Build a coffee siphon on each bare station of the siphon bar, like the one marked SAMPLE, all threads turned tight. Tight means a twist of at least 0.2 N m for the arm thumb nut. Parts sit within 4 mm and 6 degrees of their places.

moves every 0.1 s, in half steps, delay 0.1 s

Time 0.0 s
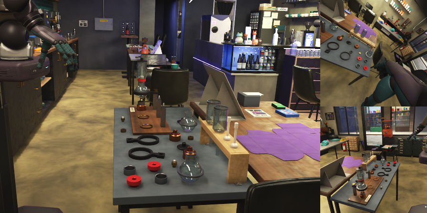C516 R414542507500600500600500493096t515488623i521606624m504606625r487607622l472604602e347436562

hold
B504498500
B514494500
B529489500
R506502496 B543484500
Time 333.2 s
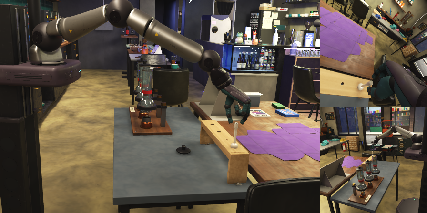C516 R571587514499600500599501483014t515526625i515567625m506544575r490540566l478539560e464498530

hold
Rt500502499
Rt500507498i500496499m500500499r500500499l501500499
Rt500503500i500497500r500500501l501500500
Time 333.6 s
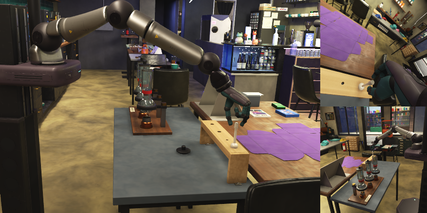C516 R571588514500600500599500483011t515529624i515566625m506544574r490540566l478539559e464498530

Rt500503500i500498500r500500499
Rt501507499i501494499m500500498r500500498l500500498
Rt500499500i499501500m500500501r500500501l500500501
Rt500502499i500497499m500500501r500501500l500500499
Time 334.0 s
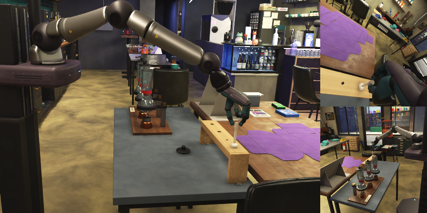C516 R571588514500600500599500483004t515534623i516562625m506543573r490540565l479539559e464498530

Rt501506498i501493498m500500498r500501498l500500498
Rt501512497i502488497r500500497l501500497
Rm500500497r500500497
Rm500500497r500500497l501501498
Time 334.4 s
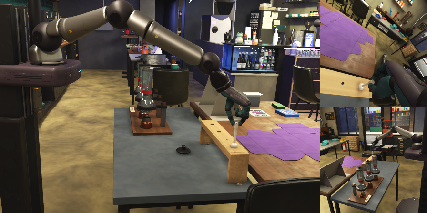C516 R571588514500600500599500483001t515536623i516559624m506543571r490540563l479539556e464498530

R497498501t501510497i501490497m500500497r500500497l500500498
Rm500500497r500500497l500500498
Rt501511497m500500497r500500497l500500498
Ri501489497m500500497l500501498
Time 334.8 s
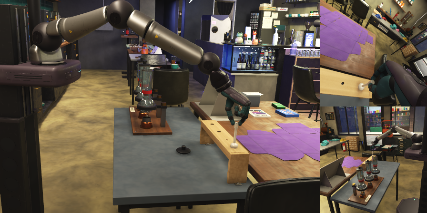C516 R571588514500600500599500483001t515535623i516559624m506544567r490540559l479540554e464498530

Rm500500497r500501498l500501498
hold
R497492501t502512496i502489496m500501498r499501498l500501499
R497480501
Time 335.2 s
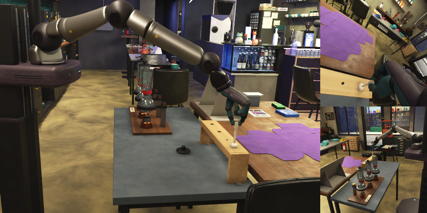C516 R571588514500600500599500483001t515535624i516559625m507544564r490541557l479541552e464498530

R498456499
R498430499r500502499l500501499
R497402501500496500500
R493382506500492500500
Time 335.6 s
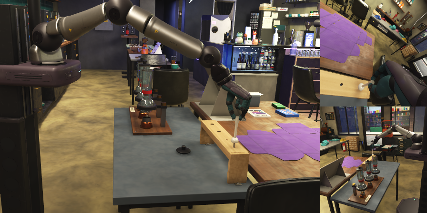C516 R571579514500600500599500483001t515535624i516559625m507545563r490543556l478542551e462493531

R481376522500484500500
R464386547500480500500
R445406576500474500500
R431426597500472500500
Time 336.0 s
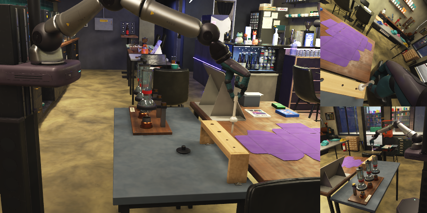C516 R566560520500600500600500494001t515535624i516559625m507545563r490543556l478542551e456479531

R425440607502468501500
R422448608502468501500
R419454609502466501500
R419456611500464500500
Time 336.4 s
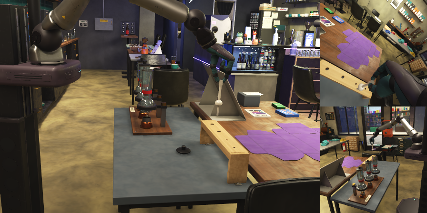C516 R554551538500600500599500512001t515535624i516559625m507545563r490543556l478542551e445464532

R419460611500462500500
R421460611500462500500e449458497
R421462611502462501500
R421460611502460501500
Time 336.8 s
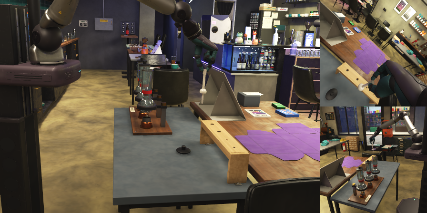C516 R541545556500600500594500533001t515535624i516559625m507545563r490543556l478542551e436456533

R419460611502460501500
R419460611500460500500
R419462611499460502500
R421462611499460502500
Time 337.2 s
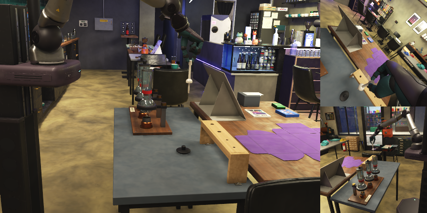C516 R528538575500600500584500554001t515535624i516559625m507545563r490543556l478542551e429451534

R421462611502460501500
R421460611502462501500
R419460611502462501500
R419460611500464500500
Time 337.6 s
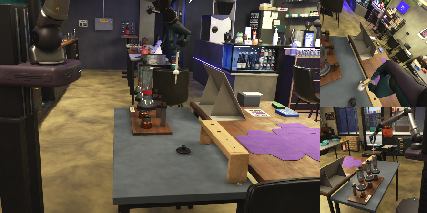C516 R515532594500600500570500571001t515535624i516559625m507545563r490543556l478542551e424447536

R419462611500464500500
R419462611502466501500
R419462611502468501500
R419464611502470501500
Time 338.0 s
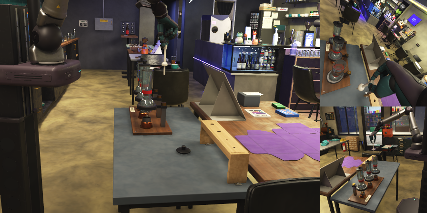C516 R502526612500600500555500584001t515535624i516559625m507545563r490543556l478542551e421444540

R419468609500472500500
R423474606500476500500
R431484592500482500500
R447498571
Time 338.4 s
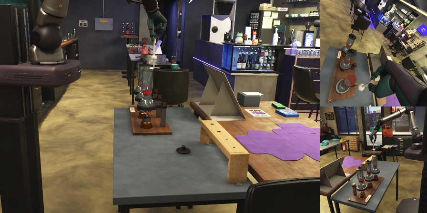C516 R490521630500600500542500591001t515535624i516559625m507545563r490543556l478542551e420442546

R465506546502494501500
R479506523
hold
R493500501500500500500
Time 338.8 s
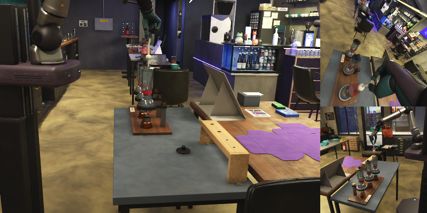C516 R485522637500600500540500592001t515535624i516559625m507545563r490543556l478542551e421442548

R496498498
hold
hold
hold
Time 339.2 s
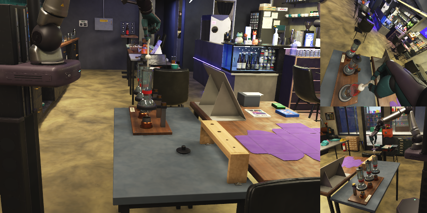C516 R485522637500600500540500592001t515535624i516559625m507545563r490543556l478542551e421442549

hold
hold
R497498497
R498498495
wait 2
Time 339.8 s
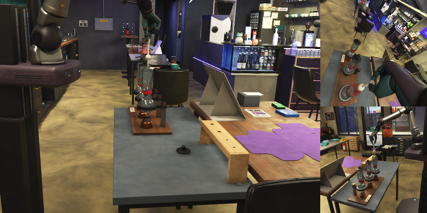C516 R485522637500600500540500592001t515535624i516559625m507545563r490543556l478542551e421442548

hold
hold
R495514496502500501500
R496530494504500500500
R496554494
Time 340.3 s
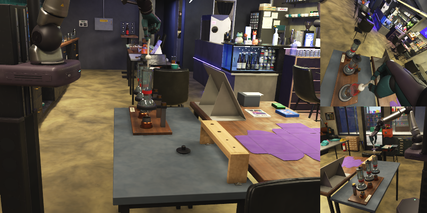C516 R485524636499600501540499592001t515535624i516559625m507545563r490543556l478542551e421442548

R498572495
R496588498
R496596498
R496590498
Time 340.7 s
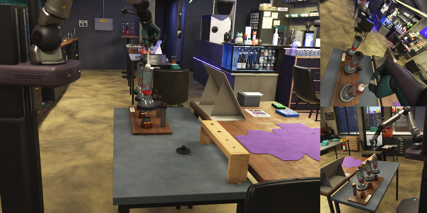C516 R485538636499600502540499592001t515535624i516559625m507545563r490543556l478542551e428446548

R496580498
R496560498
R496544498
R497530497
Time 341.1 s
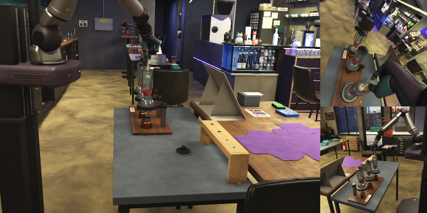C516 R485550636499600502540498592001t515535624i516559625m507545563r490543556l478542551e434449549

R497522497
R497522497t503512496
R497524497
R498528499
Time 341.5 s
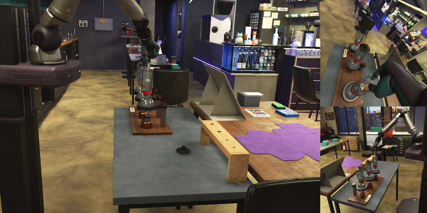C516 R485554636500600502540498592001t516535624i516559625m507545563r490543556l478542551e437451549

R498530499
R498530499
R496526498
R497520497
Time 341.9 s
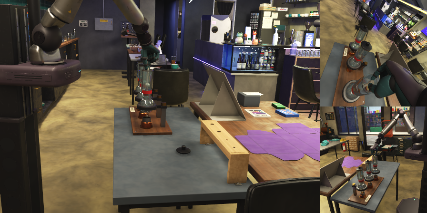C516 R485559636500600502540498592001t516535624i516559625m507545563r490543556l478542551e440453551

R497516497t501509497i501492497
Rt500503499i500497499
Rt500499500i500501500
Rt500499500i500501500
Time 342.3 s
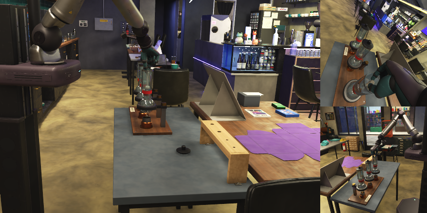C516 R485561636500600502540498592003t516534624i516560625m507545563r490543556l478542551e441454551

hold
hold
hold
Rt500498500i500501500
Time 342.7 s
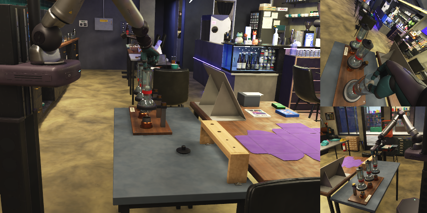C516 R485561636500600502540498592004t516534624i516561625m507545563r490543556l478542551e441454551

Ri500502500
Rt501497500
hold
hold
hold
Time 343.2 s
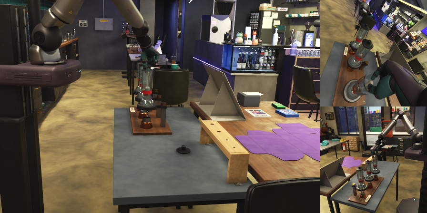C516 R485561636500600502540498592005t517533623i516561625m507545563r490543556l478542551e441453551

R496484498
R497468497t499491501i499508500m500500502r500499501l500499501
R501442494500502500500t499490501i499508500m500499505r500499502l501497503
R506432485500504500500t499494500m500499504r500498506l500499504
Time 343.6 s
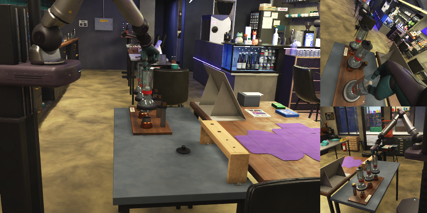C516 R485557636500600502540498592015t516526624i515567625m507544566r490542557l478541552e438452550

R526458457500510500500t499498500m500499507r500499504l501498504
R544500425500518500500r500499507l501499505
R560538404499526502500i500500501m500500505r500499505
R564554395499530502500r500499503l500500503
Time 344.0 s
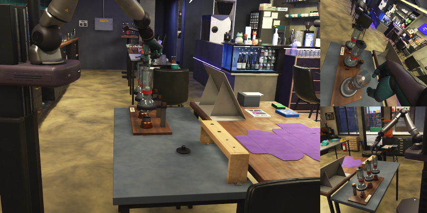C516 R491554626500600502548499588018t515524624i515570625m507543572r490541564l479539558e435451545

R564560395500534500500r500500501
R562560394500536500500r500500501l500500501
R562562394500538500500
R564562395498540499500
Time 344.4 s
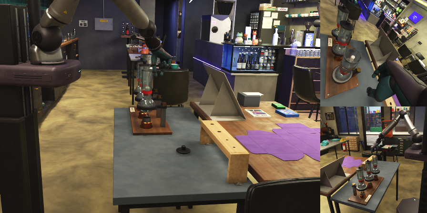C516 R502565609499600502564499576018t515524624i515570626m507543574r490540566l478539559e438455540

R563564397498540499500
R562566398498542499500
R559570399498542499500
R559574401498542499500
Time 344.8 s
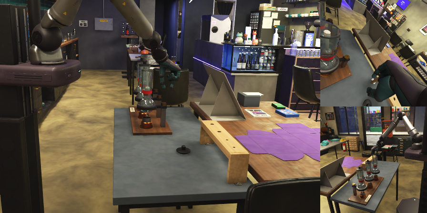C516 R513576592499600502581500559018t515524624i515570626m507543574r490540566l478539559e443459539

R556580407498542499500
R553588414498540499500
R548598421498540499500
R542606429498538499500
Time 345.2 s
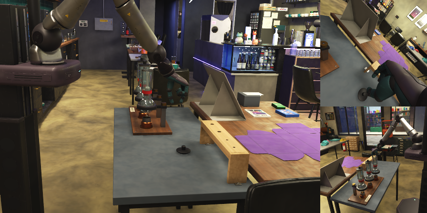C516 R522590577499600501592500539018t515524624i515570626m507543574r490540566l478539559e451467541

R535614439496536498500
R529620449496532498500
R521622463496530498500
R513620475499526497500
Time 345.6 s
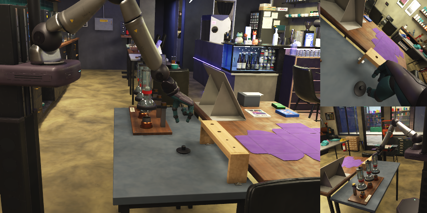C516 R528610568499600500598501520018t515524624i515570626m507543574r490540566l478539559e462480545

R506602485
R501580492
R500550496498504499500
R498526499
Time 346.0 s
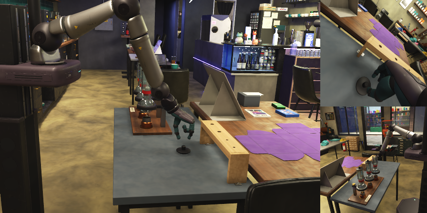C516 R529625566500600500599500513018t515524624i515570626m507543574r490540566l478539559e468493547

R497510501
R497502501
hold
hold
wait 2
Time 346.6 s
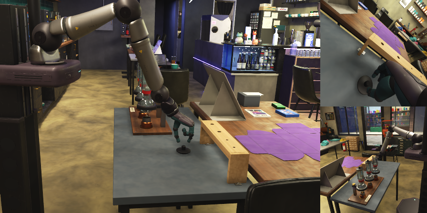C516 R529626566500600499599500512018t515524624i515570626m507543574r490540566l478539559e469494549

hold
R499498502
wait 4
R501520498502500501500
R500540500
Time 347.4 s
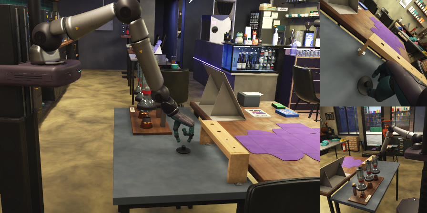C516 R529626567500600499599500512018t515524624i515570626m507543574r490540566l478539559e469494549

R500550500
R498542499
R498524499501500498500
hold
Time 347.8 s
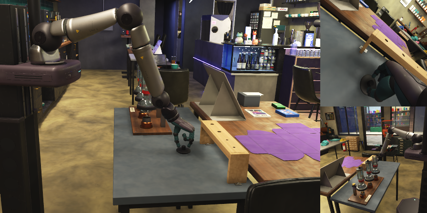C516 R530634567499600500599501512018t515524624i515570626m507543574r490540566l478539559e470501548

hold
R498500499i500498499
Rt500505500i500493499r500500499
Rt501510498i501489497m500500497r500500497l501501498
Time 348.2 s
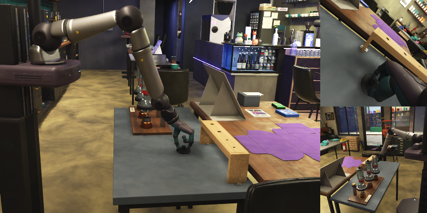C516 R529635567500600500599500512015t515525624i515567625m507543574r490540566l478539559e471502547

Rt501515496i502485496
Rt502517495i503483495m500500497r500500497l501500497
Rt501514496m500500497r500500497l500500498
Rt501514496m500500497r500500497l500500498
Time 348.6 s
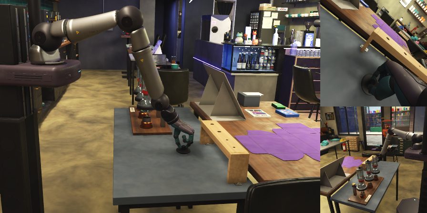C516 R529635567500600500599500512004t516532623i517559624m507543570r490540562l479539556e471502547

Rt501516495i502486495m500500497r500500497l500500498
Rt501517495i501485495m500500497r500500497l500501498
Ri502485495m500500497l500501498
Rm500500497r500501498l500501498
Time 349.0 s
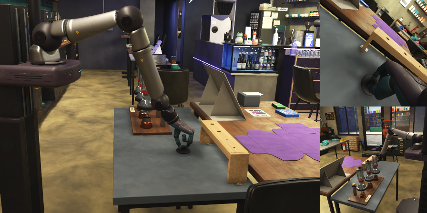C516 R530635567500600500599500512004t515532623i516559624m507543566r490540559l478540553e471502547

hold
Rt502516495i502484494m500501498r500501498l500501498
R498492499
R498480499
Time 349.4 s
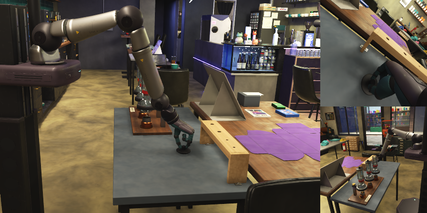C516 R529634567500600500599500512004t515532623i516559625m507544563r490541557l478542551e470502547

R498456499m500501500r499502499
R498428499500498500500
R498400499500496500500
R498378499500494500500
